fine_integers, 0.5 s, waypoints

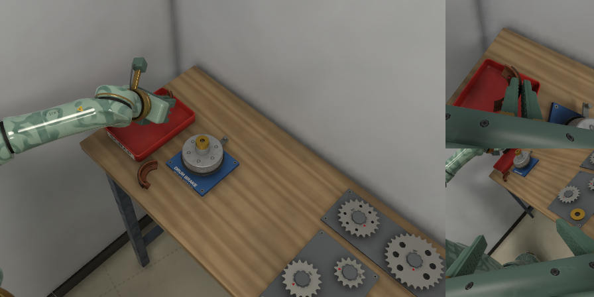R 392 -57 1081, 16 77 -62, 87 -41 -29, 110. L 610 566 901, 72 25 -64, 36 -93 4, 7. Camera 279 -40 1673, 37 44 -82, 79 -61 3
39159,-5711,108071,-20622,-11171,-7337,11000,61040,56550,90107,-26908,-5263,-12637,684

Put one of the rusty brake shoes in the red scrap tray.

39160,-5717,108069,-20614,-11179,-7333,11000,61401,58082,84774,-26640,-5813,-12515,0
